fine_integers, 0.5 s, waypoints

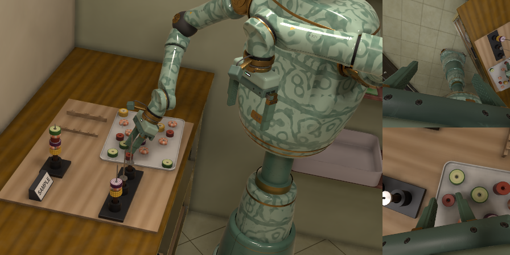R 338 -378 69, 48 -14 -87, -28 -96 0, 38. L 410 211 560, 0 0 -100, 0 -100 0, 110. Base. Camera 1271 1033 1254, -54 -64 -54, -80 58 12
33834,-37797,6876,29413,-4237,7823,3792,40959,21058,56014,-31413,-1,12,11000,0,0,0

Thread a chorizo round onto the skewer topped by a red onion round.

33852,-37856,3772,29415,-4241,7822,3792,40975,21081,56004,-31414,-2,8,11000,8,-9,-4
